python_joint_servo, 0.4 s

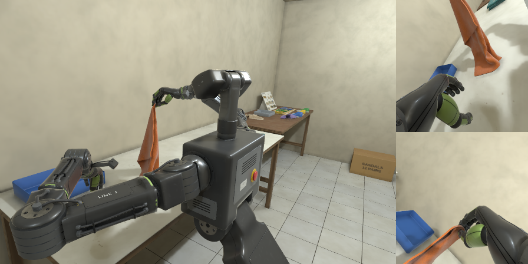R joints 98 61 -58 122 62 -65 47, 497 -175 1236, 59 22 -78, 73 27 63, 0, tips 15 48 121, 21 58 126, 4 57 124, -12 53 122, -27 54 110. L joints 77 72 -74 121 89 -53 -1, 437 214 956, 7 -7 -100, -66 74 -9, 54, tips 15 -12 124, 21 -81 125, 4 -82 125, -13 -82 121, -28 -84 109. Torso joints 376. Base. Camera -318 694 1438, 53 -81 -27, -83 -56 5
right.servo_j([1.711, 1.057, -1.005, 2.130, 1.085, -1.136, 0.820])
right.gripper.move(0.000)
right.move_thumb(0.015, 0.048, 0.121)
right.move_index(0.021, 0.058, 0.126)
right.move_middle(0.004, 0.057, 0.124)
right.move_ring(-0.012, 0.053, 0.122)
right.move_little(-0.027, 0.054, 0.110)
left.servo_j([1.350, 1.265, -1.291, 2.104, 1.556, -0.922, -0.018])
left.gripper.move(0.054)
left.move_thumb(0.015, -0.012, 0.124)
left.move_index(0.021, -0.081, 0.125)
left.move_middle(0.004, -0.082, 0.125)
left.move_ring(-0.013, -0.082, 0.121)
left.move_little(-0.028, -0.084, 0.109)
torso.move(0.376)
base.move(0.000, 0.000, 0.000)

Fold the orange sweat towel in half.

right.servo_j([1.738, 0.982, -0.974, 2.098, 0.990, -1.112, 0.861])
right.move_thumb(0.019, 0.070, 0.108)
right.move_index(0.020, 0.039, 0.117)
right.move_middle(0.005, 0.050, 0.121)
right.move_ring(-0.013, 0.053, 0.122)
right.move_little(-0.027, 0.055, 0.110)
